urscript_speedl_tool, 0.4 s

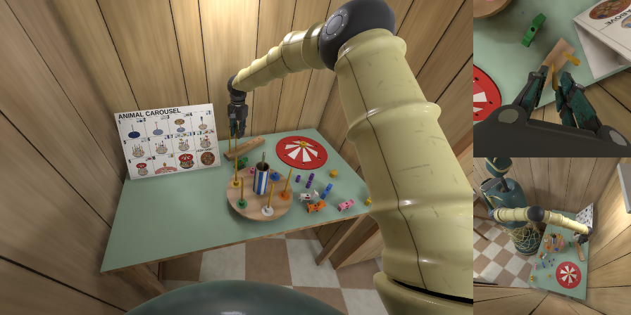R 5 539 761, 0 100 0, -84 0 55, 26. Base. Head 3 43. Camera 674, 0 68 73, 100 0 0

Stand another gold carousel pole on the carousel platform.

speedl(in_tool([0.001, -0.001, 0.000, 0.00, 0.00, 0.00]), a=5)
rq_move(255)
set_base([0.000, 0.000, 0.000])
set_head([0.00, 0.00])
